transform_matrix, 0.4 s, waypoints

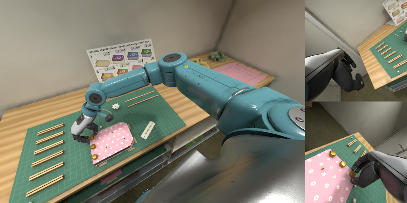R 478 42 58, 0 -1 -100, 7 100 -1, 19, tips 9 31 123, 24 64 125, 6 65 125. L 362 417 355, 0 0 -100, -100 0 0, 13, tips 17 -27 107, 17 -67 108, 6 -44 74. Base. Head -37 47. Camera 141 -48 519, 54 -41 -73, -60 -80 0
right matrix: -0.998 0.067 0.001 0.478 0.067 0.998 -0.008 0.042 -0.001 -0.008 -1.000 0.058; gripper: 0.019; thumb: 0.009 0.031 0.123; index: 0.024 0.064 0.125; middle: 0.006 0.065 0.125
left matrix: 0.001 -1.000 -0.001 0.362 -1.000 -0.001 -0.002 0.417 0.002 0.001 -1.000 0.355; gripper: 0.013; thumb: 0.017 -0.027 0.107; index: 0.017 -0.067 0.108; middle: 0.006 -0.044 0.074
base: 0.000 0.000 0.000
head: -0.644 0.821

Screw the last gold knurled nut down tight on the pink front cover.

right matrix: -0.838 -0.545 -0.001 0.477 -0.545 0.838 0.005 0.043 -0.002 0.005 -1.000 0.058; gripper: 0.021; thumb: 0.015 0.028 0.124
left matrix: 0.002 -1.000 -0.001 0.362 -1.000 -0.002 -0.002 0.417 0.002 0.001 -1.000 0.355; index: 0.018 -0.067 0.108
base: 0.000 0.000 -0.001
